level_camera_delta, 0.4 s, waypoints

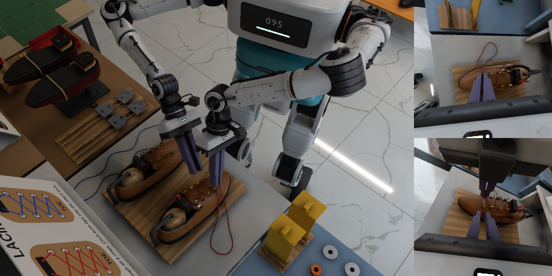R -77 972 564, 30 69 -66, -65 -36 -67, 15. L -17 959 515, -6 90 -42, -66 -36 -66, 4. Base. Camera 1071, -4 82 57, 100 4 0

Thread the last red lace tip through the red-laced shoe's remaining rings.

R507514486 L495508497499500499496
